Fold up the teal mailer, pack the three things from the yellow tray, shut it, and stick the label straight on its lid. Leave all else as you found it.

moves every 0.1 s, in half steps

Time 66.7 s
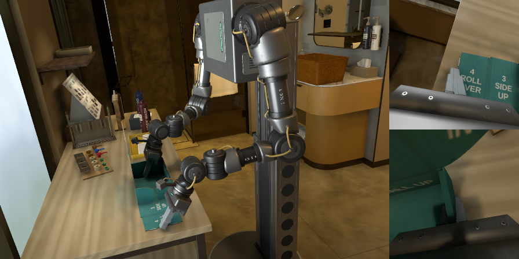C521 R431661539461591489473500596009e499606606 L459662450446582479470504595000e565606470

L495488507504504501500
L496474509507506503500
L495460513507504503500
L494458520
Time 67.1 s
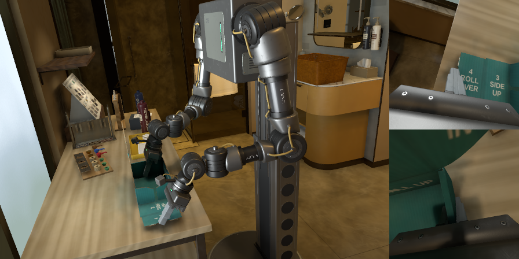C521 R431661539461591489473500596009e499606606 L459657451445582483471501596000e566606470

L491458525
L490462529502502500500
L489468531
L492474528
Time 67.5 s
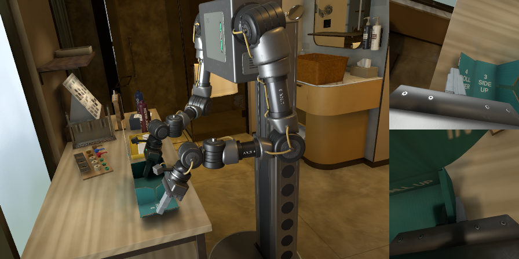C521 R431661539461591489473500596009e499606606 L458649455445582483471501596000e565606471

L498486509
L503498485
L509518467
L510536463
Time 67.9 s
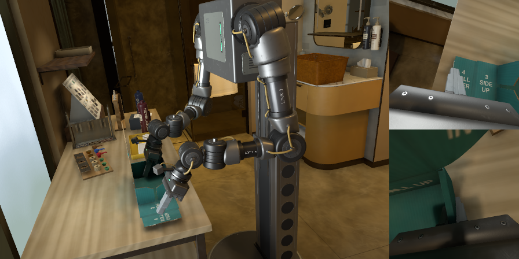C521 R431661539461591489473500596009e499606606 L459650452445582483472501596000e566606471

L508550472504502501500
L504554483
L501548494504504501500
L498538500504504501500
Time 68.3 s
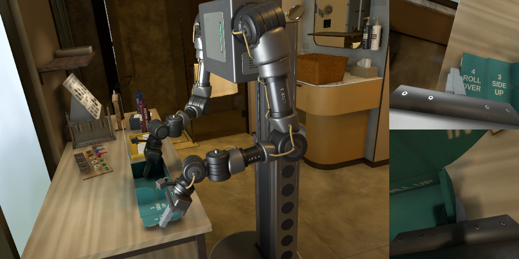C521 R431661539461591489473500596009e499606606 L460660449444582487474498596000e566606471

L496520509
L494508518504502501500
hold
L495500507
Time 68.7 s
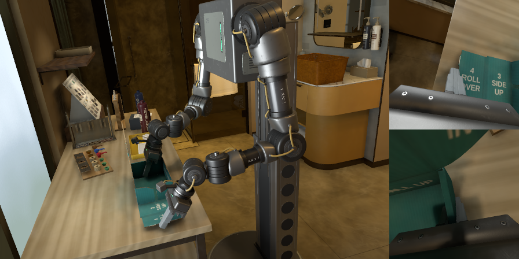C521 R431661539461591489473500596009e499606606 L459661451444582489474496597000e566606471

hold
hold
L494482510509508504500
L491466516520516506500
